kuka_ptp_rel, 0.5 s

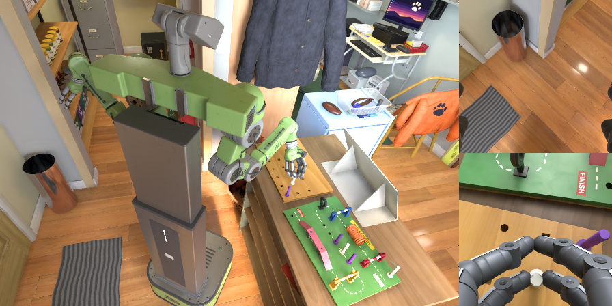R joints 18 -24 64 66 84 148 -56, 353 -430 98, -33 -47 -82, -82 57 0, 0, tips 18 -7 146, 18 6 146, -18 13 146, -18 -12 146. L joints 84 -13 83 69 128 140 -147, 139 678 314, 8 49 -87, 99 -17 0, 126, tips 18 74 147, 18 -74 147, -18 -74 147, -18 74 147. Torso joints 748. Base. Camera -605 -420 1093, 67 25 -70, 41 -91 6

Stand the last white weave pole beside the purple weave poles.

R: PTP_REL {A1 2.37, A2 -4.31, A3 22.61, A4 -11.75, A5 -11.53, A6 11.36, A7 -16.41}
L: PTP_REL {A1 -0.06, A2 -0.07, A3 0.07, A4 0.04, A5 -0.08, A6 0.04, A7 0.00}
